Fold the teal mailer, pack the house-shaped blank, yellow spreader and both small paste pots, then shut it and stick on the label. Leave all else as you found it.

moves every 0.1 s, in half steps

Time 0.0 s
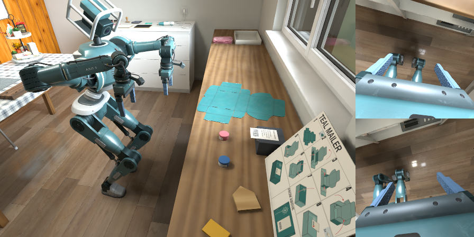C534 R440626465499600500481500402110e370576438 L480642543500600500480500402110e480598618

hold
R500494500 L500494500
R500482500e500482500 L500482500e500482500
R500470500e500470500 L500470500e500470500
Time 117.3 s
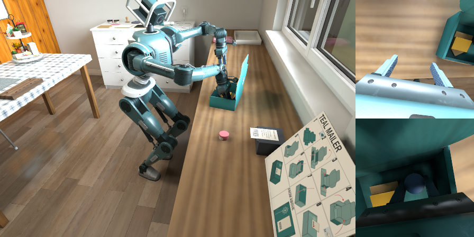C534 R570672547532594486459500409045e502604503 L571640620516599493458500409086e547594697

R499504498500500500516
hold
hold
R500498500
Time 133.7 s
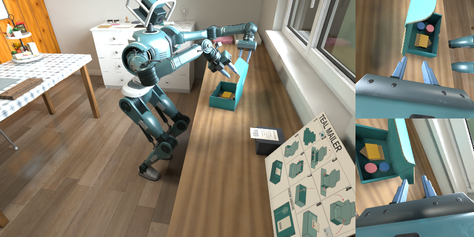C534 R565615521568572517572441464036e465591476 L600623596473581448410499543040e557597672

R495518458557486557500 L539494475488500507500
R498526466560488560500 L508528465
R503534472553490555500 L488552456
R507540487536494536500 L481556459
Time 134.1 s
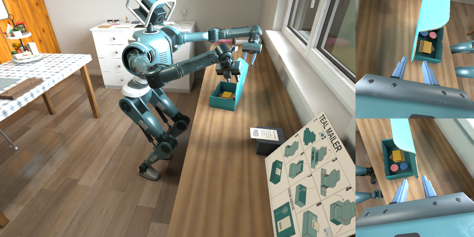C534 R565620513534579552589490456036e474595479 L603627589471577443410498544040e559600664

R512548503518498519500 L484542470
R517554525506500508500 L489522483
R522558541
R519552541e513514507
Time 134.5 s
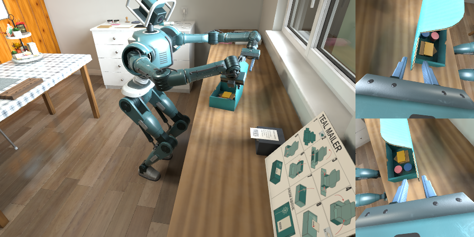C534 R568631517526576559590502457036e481600483 L601633585471577443410498544040e559603663

R515540532e508512507
R508520517e502508503
hold
L500502500
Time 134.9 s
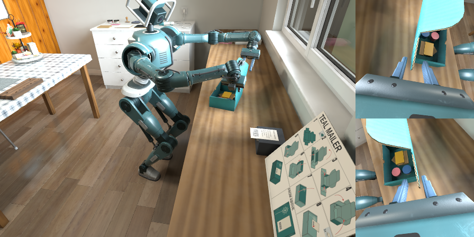C534 R570636521526577559590502457036e482602484 L601633585471577443410498544040e559603663

hold
R500500500500500500464 L500500500498500501460
hold
hold
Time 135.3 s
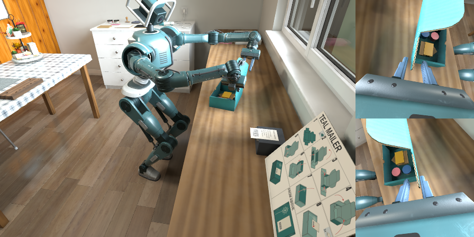C534 R570636521526577559590502457023e482602484 L601633585470577443410498544031e559603663

hold
hold
hold
hold
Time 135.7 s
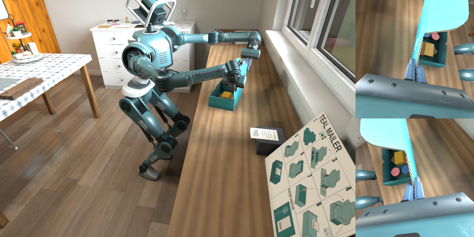C534 R570636521526577559590502457002e482602484 L601633585471576443410498544003e559603663

hold
R498500501499504498500 L498500501500496497500
R492500503497518492500 L491500505498482494500
R485500510494534487500 L481500508496466488500e482504590
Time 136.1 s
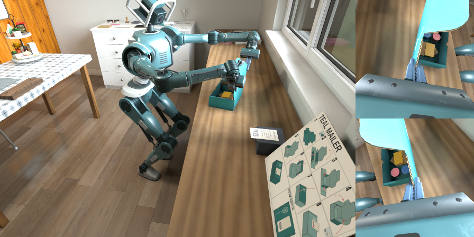C534 R570636522531577557588500452002e479602482 L600633586475577441408501539002e558604668

R479500512493544485500 L475502510492454486500
R480500513494546487500 L473502508491452489500
R483502514497548487500 L474502505493452491500
R483502514497550487500 L474502503491450492500
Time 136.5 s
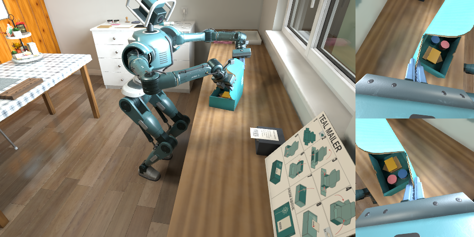C534 R566636525554573541568490427002e466601476 L595633587504573432401510506002e552605687

R484504515500552487500 L474504503491448495500
R487506516503554490500 L474504500492450496500
R491504515504552492500 L478506497492450499500
R494504515505552493500e523502507 L481504495491450502500e498494504
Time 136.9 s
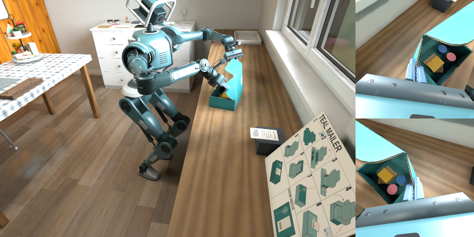C534 R562637528571568519536488407002e462600474 L590634587532568434406513468002e548604695

R498502517505552493500 L482504494492448503500e507496487
R500502516506552495500 L484502490492450503500
R501502517508552494500 L484504487491450502500
R499502518507552492500 L484504487490450503500
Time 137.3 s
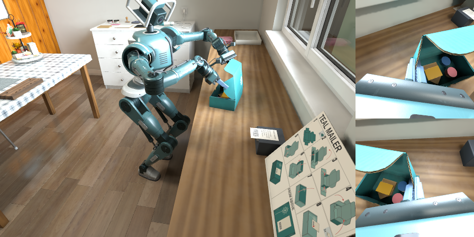C534 R561638532576564494499493400002e472603478 L586635586554564446424509435002e551605691

R500504520507552489500 L484504487488450501500
R500504520507550487500e572518546 L484506487487450500500
R499508521506550482500e570522550 L482510486482452494500
R495514522501544476500e564528552 L479514489480456488500
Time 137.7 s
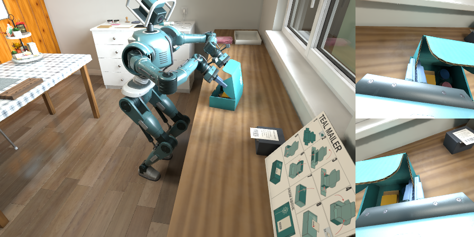C534 R561638536575558469462499407002e486606487 L583636584572558462453501412002e555609679

R489524519494528467500e541538539 L478524497477472475500
R483530514483510460500e519540524 L477530506479492463500
R479532512477500457500e507542515 L476534509481502456500
R479536512474498457500e508542517 L477536510483504455500
